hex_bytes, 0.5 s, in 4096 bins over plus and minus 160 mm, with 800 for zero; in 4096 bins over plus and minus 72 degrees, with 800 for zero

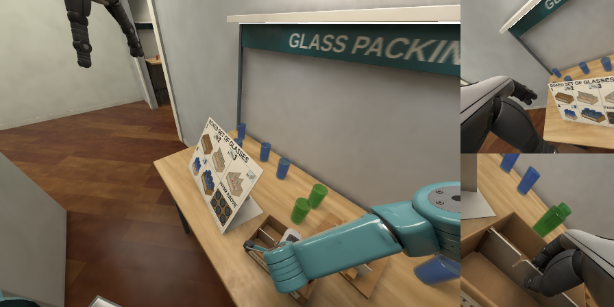R 171 563 209, 3 100 5, 67 -5 74, 6, tips 15 35 125, 21 56 125, 4 57 126. L -215 44 350, 0 100 0, -28 0 -96, 96, tips 15 12 123, 21 -106 124, 4 -106 125. Base. Camera 618, 0 63 78, 100 0 0

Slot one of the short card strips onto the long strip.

7F2827650800800800D977FF811800800800800800800800800800800800800800000800800800800800800800800800800800800
